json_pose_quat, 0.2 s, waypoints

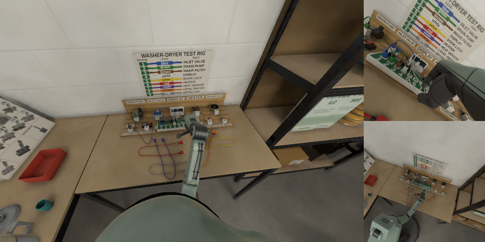R 619 -222 895, 33 -6 -94, 93 -16 34, 8, tips 19 37 149, 21 75 151, 7 53 90, -13 48 79. Base. Head -17 46. Camera 107 -24 1516, 67 -20 -72, -29 -96 0
{"arm": {"position": [0.619, -0.222, 0.895], "rotation": [0.132, 0.755, 0.633, 0.109], "gripper": 0.008, "thumb": [0.019, 0.037, 0.149], "index": [0.021, 0.075, 0.151], "middle": [0.007, 0.053, 0.090], "ring": [-0.013, 0.048, 0.079]}, "base": [0.000, 0.000, 0.000], "head": [-0.296, 0.800]}

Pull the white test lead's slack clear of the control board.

{"arm": {"position": [0.618, -0.222, 0.895], "gripper": 0.007, "thumb": [0.020, 0.037, 0.149], "index": [0.021, 0.074, 0.150], "middle": [0.008, 0.053, 0.090]}}
